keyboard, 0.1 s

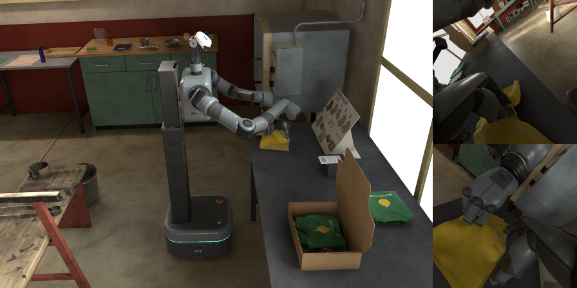R 372 1129 2162, 0 100 4, -4 -4 100, 89, tips 17 -6 123, 28 99 125, 6 100 125, -17 99 121. L 257 1148 2194, -1 100 -1, -6 1 100, 0, tips 16 -35 124, 24 -51 125, 6 -51 125, -13 -48 121. Base. Camera 1210, -2 48 87, 100 4 0

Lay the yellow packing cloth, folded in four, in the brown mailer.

R> a1 f2 w7
